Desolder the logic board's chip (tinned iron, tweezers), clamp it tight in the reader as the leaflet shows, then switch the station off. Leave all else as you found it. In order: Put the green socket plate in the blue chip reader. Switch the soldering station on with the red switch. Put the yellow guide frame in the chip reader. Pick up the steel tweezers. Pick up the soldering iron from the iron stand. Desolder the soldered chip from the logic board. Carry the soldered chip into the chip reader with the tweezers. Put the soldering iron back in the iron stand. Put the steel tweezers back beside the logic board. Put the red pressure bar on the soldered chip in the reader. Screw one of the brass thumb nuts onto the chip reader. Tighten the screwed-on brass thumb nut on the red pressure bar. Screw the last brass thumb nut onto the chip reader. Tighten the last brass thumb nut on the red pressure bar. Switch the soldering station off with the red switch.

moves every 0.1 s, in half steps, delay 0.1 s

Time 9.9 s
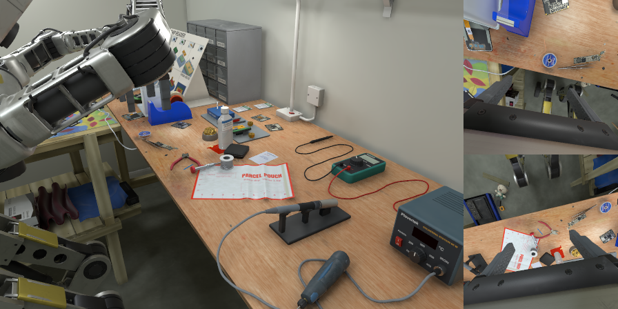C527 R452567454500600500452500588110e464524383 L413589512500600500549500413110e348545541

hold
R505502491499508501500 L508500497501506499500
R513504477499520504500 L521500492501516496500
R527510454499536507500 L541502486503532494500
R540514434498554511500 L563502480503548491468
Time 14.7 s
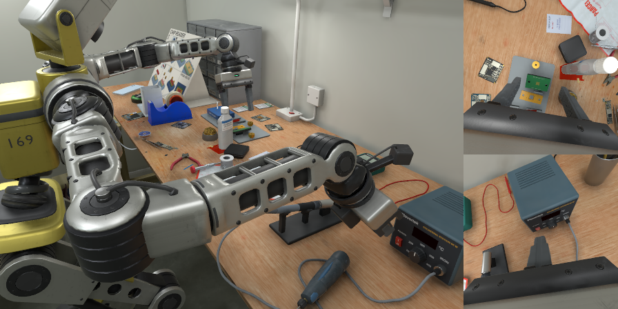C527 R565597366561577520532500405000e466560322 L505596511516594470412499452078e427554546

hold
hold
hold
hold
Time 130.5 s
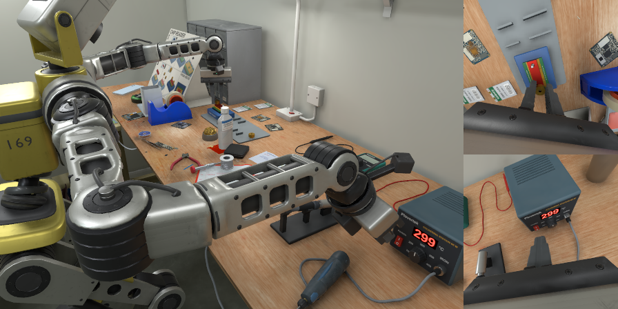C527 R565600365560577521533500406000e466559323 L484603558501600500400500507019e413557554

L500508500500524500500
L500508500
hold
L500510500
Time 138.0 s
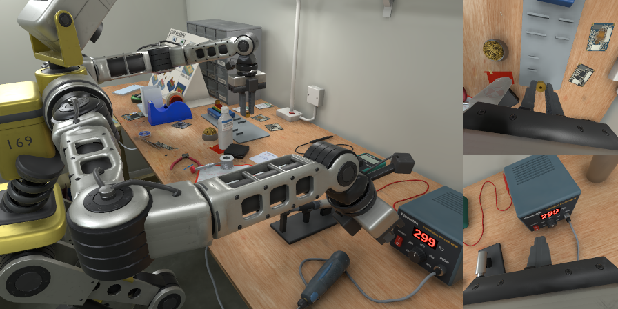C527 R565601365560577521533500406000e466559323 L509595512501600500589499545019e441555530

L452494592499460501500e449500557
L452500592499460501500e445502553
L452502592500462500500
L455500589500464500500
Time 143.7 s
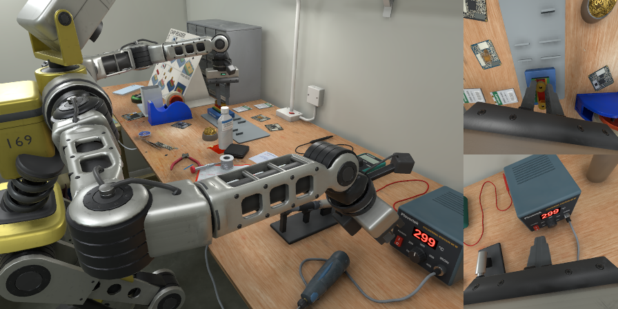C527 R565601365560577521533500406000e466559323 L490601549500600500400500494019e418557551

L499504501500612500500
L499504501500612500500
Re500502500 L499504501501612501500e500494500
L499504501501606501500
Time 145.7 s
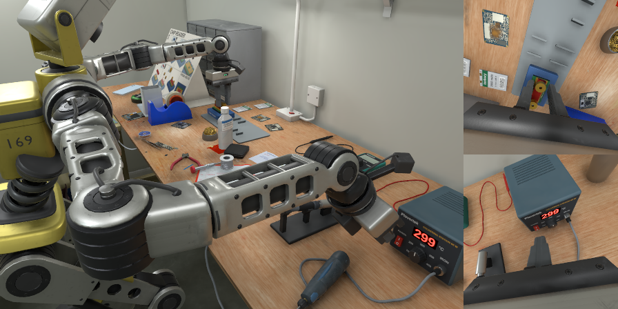C527 R565601365560577521533500406000e466559323 L490602549500600500425500434029e418557551

Re500502500 L500500500499386499500e500498500
L500500500500388500500
L500500500500388500500
L500500500499388501500
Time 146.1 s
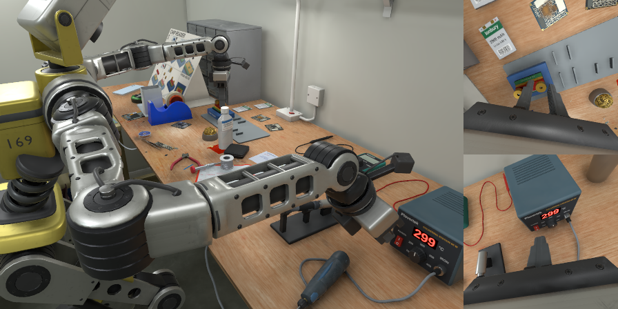C527 R565601365560577521533500406000e466559323 L490602549500600500500500400029e418557551

L500500500499388501500e500500500
L500500500500388500500
L500500500500388500500
L500500500500388500500
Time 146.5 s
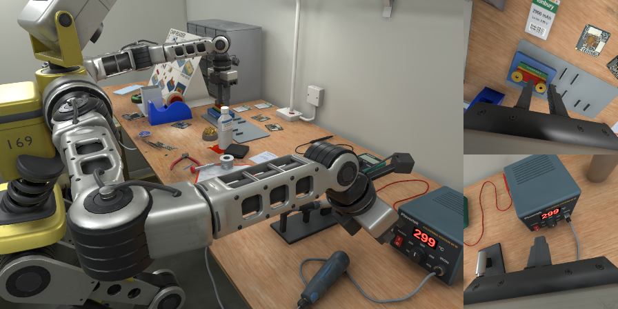C527 R565601365560577521533500406000e466560323 L490602549500600500574500433029e419558551

L500500500500388500500e499498501
L500500500500388500500
L500500500500388500500
L500502500500388500500
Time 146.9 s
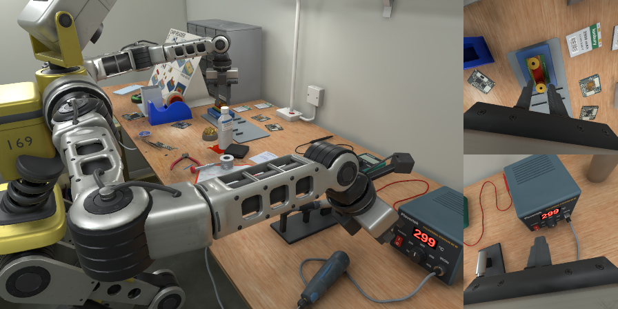C527 R565601365560577521533500406000e466560323 L490602549500600500599500510029e419558551

L500500500500388500500e500502500
L500500500500396500500
L500500500501434499500
L500500500500476500500
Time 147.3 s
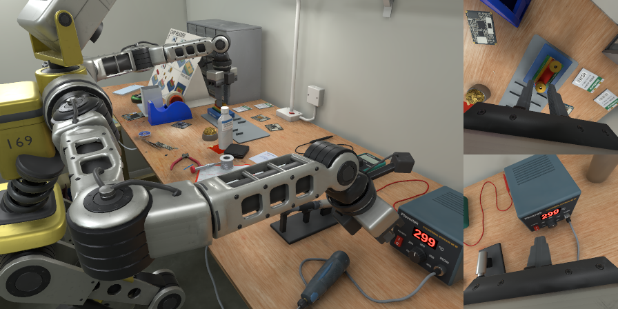C527 R565600365560577521533500406000e466559323 L490602549500600500561500579029e419559551

L500500500500496500500
L500500500
hold
L500500500500500500484
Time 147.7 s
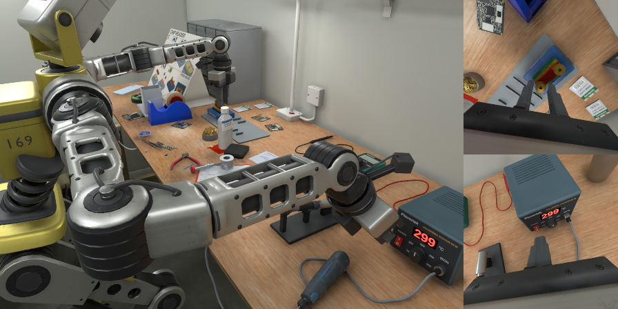C527 R565601365560577521533500406000e466559323 L490602549500600500552500585029e419559551

hold
hold
hold
hold
L500500500500500500493
L500500500500500500504
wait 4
L500500500500548500500
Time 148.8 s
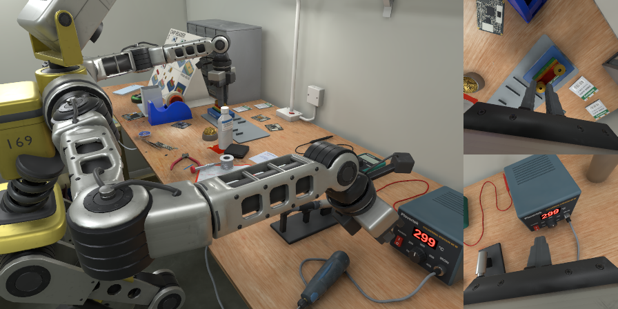C527 R565601365560577521533500406000e466559323 L490602549500600500552500586019e419559551

L500500500500594500500e499492501
L500500500500610500500
L500500500500612500500
L500500500500612500500
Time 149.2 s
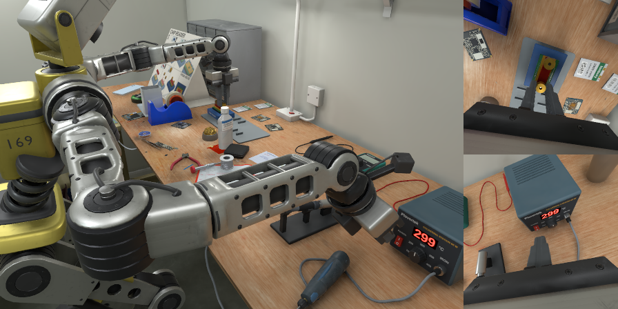C527 R565601365560577521533500406000e466559323 L490602549500600500589500546019e419558551

L500500500500612500500
L500500500500612500500e499494501
L499500499500612500500
L499500499500612500500
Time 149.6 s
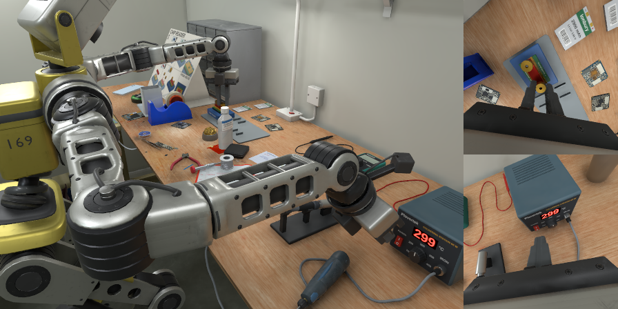C527 R565601365560577521533500406000e466559323 L490602549500600500594500465019e419558551

L500500500500612500500
L499500501500612500500e501496501
L499500501500612500500
L499500501501612501500
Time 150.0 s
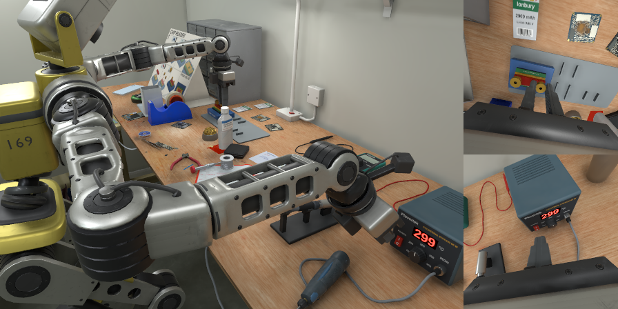C527 R565601365560577521533500406000e466560323 L490602549500600500537499407019e418558551

L499500501503612500500e501496501
L499500501501612499500
L499500501500612500500
L499500501501614501500
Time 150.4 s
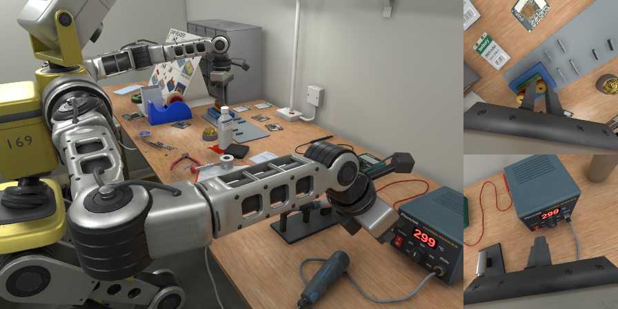C527 R565600365560577521533500406000e466559323 L490602549501600500456500410019e418557551

L500500503501614501500e503494500
L500500503500612500500
L500500503501612499500
L500500503501612499500
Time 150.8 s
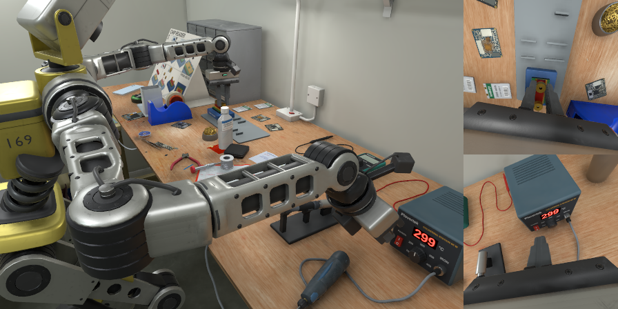C527 R565600365560577521533500406000e466559323 L490602549500600499404500474019e419557551

Re501500499 L500500500500612500500e499494501
L500500500500612500500
L500500500500612500500
L500500500500612500500
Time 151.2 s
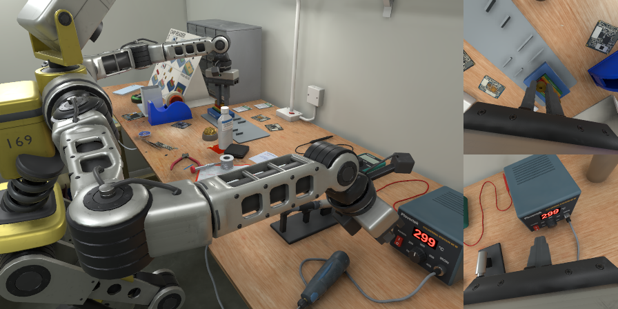C527 R565601365560577521533500406000e466559323 L490602549500600500416500554019e418557551

L499500501501604499500
L499500501501566499500
L499500501500524500510
hold
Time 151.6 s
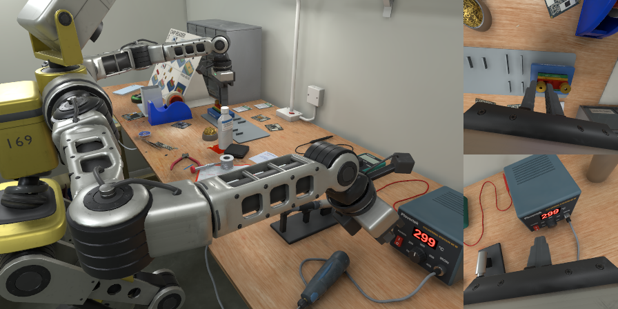C527 R565601365560577521533500406000e466559323 L490602549501600500470500595019e418557551

hold
hold
L501500499500492500500
Re500502500 L501500499500454500500e500492500
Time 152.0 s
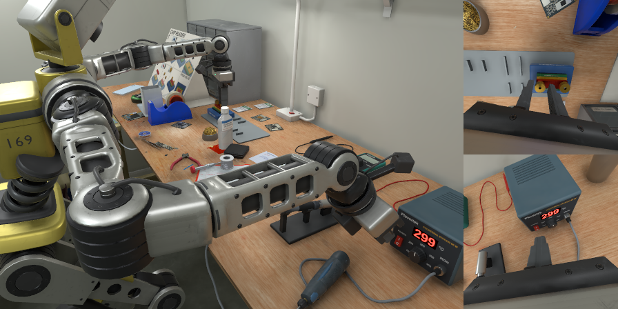C527 R565601365560577521533500406000e466559323 L490602549500600500471500596029e418557551

L500500500500412500500
L500498500500392500500
L500500500500388500500
L500500500500388500500
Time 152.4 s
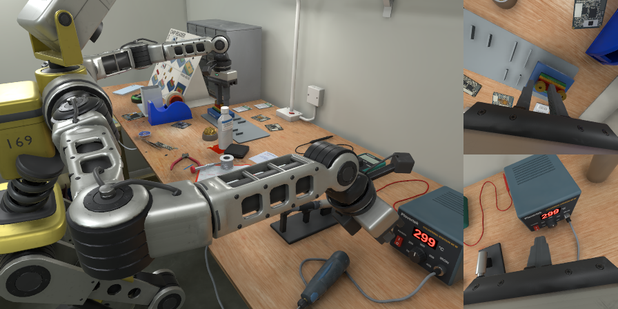C527 R565601365560577521533500406000e466559323 L490602549500600500426500567029e418557551

Re500502500 L500500500500388500500e500496500
L500500500500388500500
L500500500500388500500
L500500500500388500500
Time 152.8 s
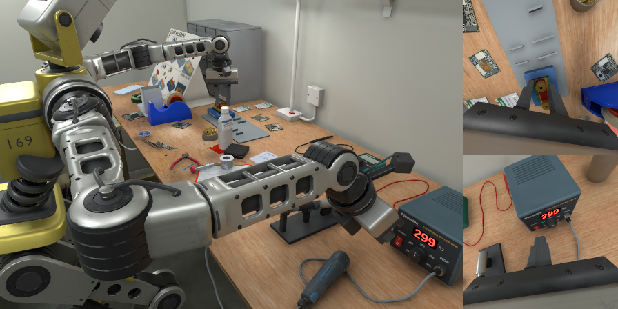C527 R565601365560577521533500406000e466559323 L490602549500600500400500490029e418557551

L500500500500388500500e501500501
L500500500499388499500
L500500500499388499500
L500500500499388501500e501500501
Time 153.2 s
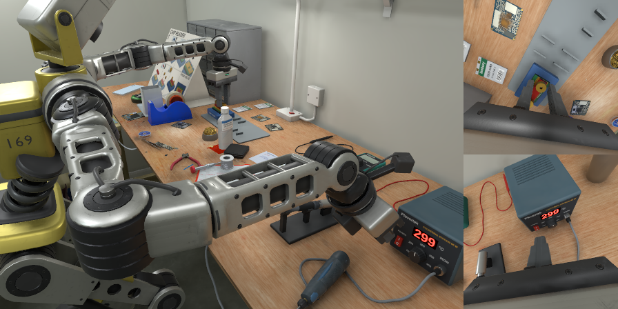C527 R565600365560577521533500406000e466559323 L490602549501600500441501420029e418557551

L500500500499388501500
L500500500500386500500
L500500500500386500500
L500502500500388500500e499498501
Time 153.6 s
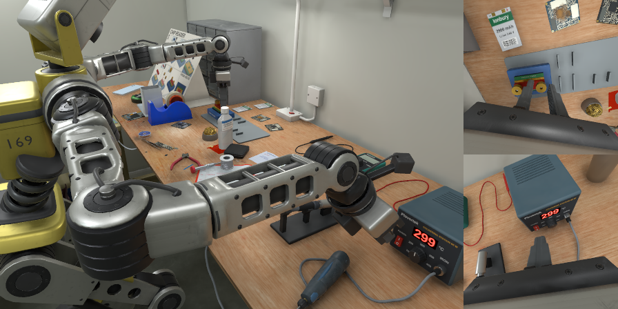C527 R565601365560577521533500406000e466559323 L490602549500600500521500402029e418558551

L500500500500388500500
L500498500500388500500
L500500500500388500500
L500502500500388500500e499498501
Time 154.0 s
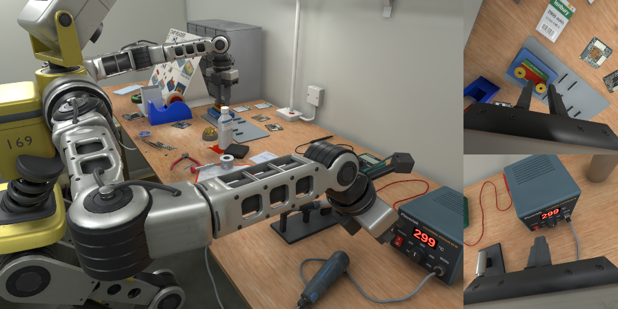C527 R565601365560577521533500406000e466559323 L490602549500600500586500450029e419558551

L500500500499388499500
L500498500499388499500
L500500500500388500500
L500500500500388500500
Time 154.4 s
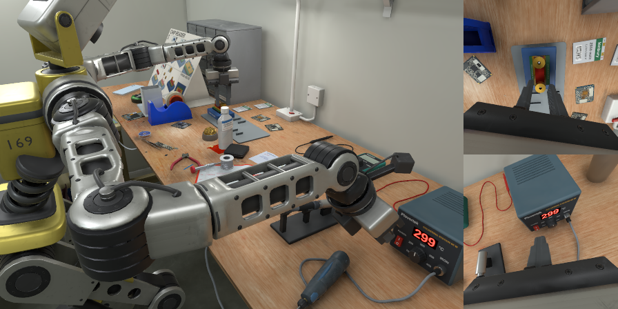C527 R565601365560577521533500406000e466560323 L490602549500600500595500531029e418558551

L500500500500396500500e500502500
L500500500500434500500
L500500500500476500500
hold
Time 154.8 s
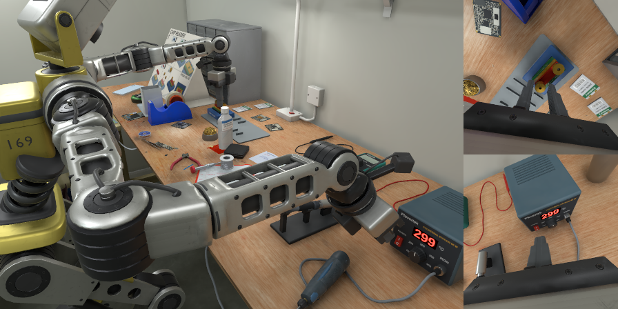C527 R565600365560577521533500406000e466560323 L490602549500600500553500584029e419559551

hold
L500500500500500500484
hold
hold
